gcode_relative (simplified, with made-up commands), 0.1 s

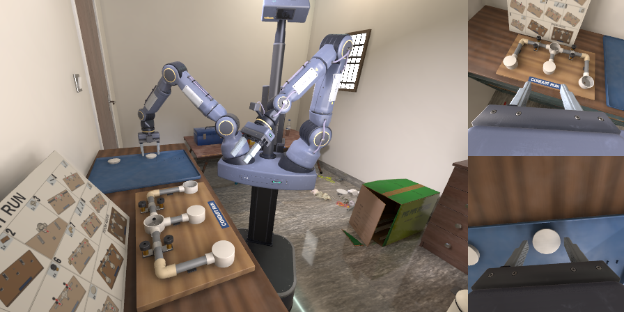R 17 -671 30, 0 0 -100, -60 80 0, 73. L 382 -76 222, 51 -47 -72, -67 -74 1, 60. Base. Camera 1032 40 478, -91 -19 -36, -22 97 4

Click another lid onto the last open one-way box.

T1 G91 G1 X-0.2 Y0.0 Z-1.2 A0.1 B0.0 C-0.1 S73.1
